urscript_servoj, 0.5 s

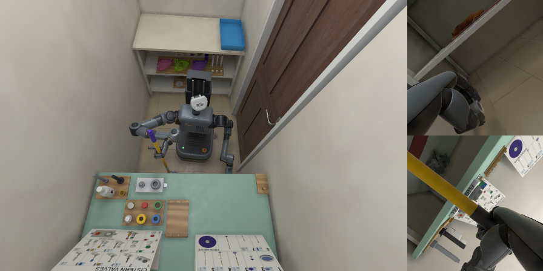R joints 77 75 -49 141 20 -115 -6, 489 -260 914, 38 -92 -3, 92 38 -2, 33, tips 17 -10 123, 24 40 66, 6 39 66, -13 36 60. L joints -31 24 -4 118 8 -40 18, 417 366 307, 16 2 -99, -98 -10 -16, 23, tips 17 -26 123, 25 -65 125, 6 -65 124, -13 -42 57. Torso joints 221. Base. Camera 853 65 2051, -44 1 -90, -10 99 6
servoj([1.3353, 1.3123, -0.8531, 2.4578, 0.3481, -2.0139, -0.1101]) # right
rq_move(168) # right
set_thumb([0.017, -0.010, 0.123]) # right
set_index([0.024, 0.040, 0.066]) # right
set_middle([0.006, 0.039, 0.066]) # right
set_ring([-0.013, 0.036, 0.060]) # right
servoj([-0.5338, 0.4183, -0.0670, 2.0610, 0.1461, -0.7050, 0.3060]) # left
rq_move(194) # left
set_thumb([0.017, -0.026, 0.123]) # left
set_index([0.025, -0.065, 0.125]) # left
set_middle([0.006, -0.065, 0.124]) # left
set_ring([-0.013, -0.042, 0.057]) # left
set_torso([0.221])
set_base([0.000, 0.000, 0.0000])

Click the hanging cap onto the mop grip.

servoj([1.2735, 1.3193, -0.8953, 2.5016, 0.2927, -2.0188, -0.0488]) # right
rq_move(161) # right
set_index([0.024, 0.042, 0.063]) # right
set_middle([0.006, 0.042, 0.061]) # right
set_ring([-0.013, 0.038, 0.058]) # right
servoj([-0.5345, 0.4112, -0.0686, 2.0486, 0.1435, -0.6926, 0.3007]) # left
rq_move(233) # left
set_thumb([0.020, -0.053, 0.115]) # left
set_index([0.024, -0.052, 0.121]) # left
set_middle([0.006, -0.053, 0.119]) # left
set_torso([0.254])
set_base([0.000, 0.000, -0.0001])
